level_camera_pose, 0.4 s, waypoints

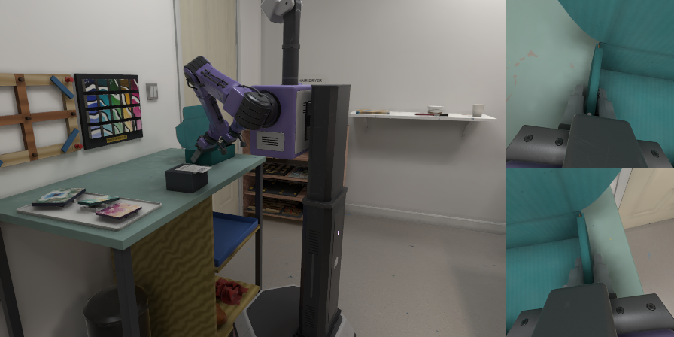R -174 354 1726, -56 77 31, 44 -5 90, 14. L -273 356 1529, -58 77 26, 45 4 89, 22. Base. Camera 383, 0 26 97, 100 0 0
R456589682444577531544495590014 L432589632442577526545504589022 B500500500

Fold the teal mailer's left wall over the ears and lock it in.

R456591682444576533545494589010 L431590633439575525544506590027
